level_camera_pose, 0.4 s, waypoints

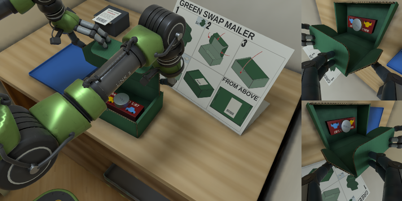R 2 518 571, -31 74 59, -69 -61 39, 81, tips 0 -50 146, 12 48 147, -12 48 147. L -170 518 679, 68 73 -2, -65 62 43, 81, tips 0 51 146, 12 -48 146, -12 -48 147. Base. Camera 724, 0 75 66, 100 0 0
R500629393469574559431439539081t500500500i500500500m500500500 L458629420568573498435562543081t500500500i500500500m500500500 B500500500

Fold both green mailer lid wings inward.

R500628395472557577467419548059t500507500i500493500m500494500 L460628420582557509443582508070t500493500i500506500m500503499
